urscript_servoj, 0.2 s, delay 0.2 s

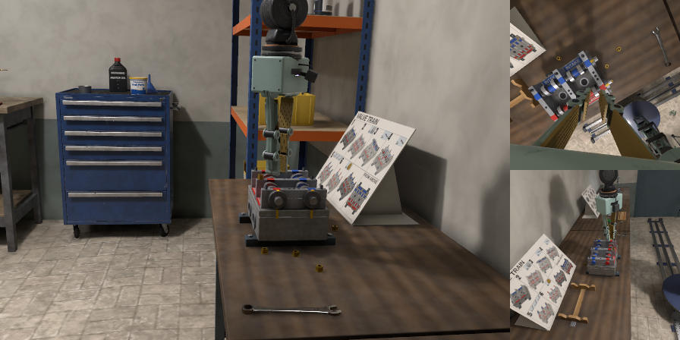R joints 80 42 108 0 29 50, 157 -731 195, 0 0 -100, -77 64 0, 23. Torso joints 224. Base. Camera -879 -543 427, 96 -13 -23, -12 -99 3
servoj([1.3977, 0.7408, 1.8907, -0.0008, 0.5072, 0.8724])
rq_move(222)
set_torso([0.224])
set_base([0.000, 0.000, 0.0000])

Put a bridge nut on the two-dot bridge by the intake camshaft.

servoj([1.4263, 0.7453, 1.8773, -0.0077, 0.5146, 0.2518])
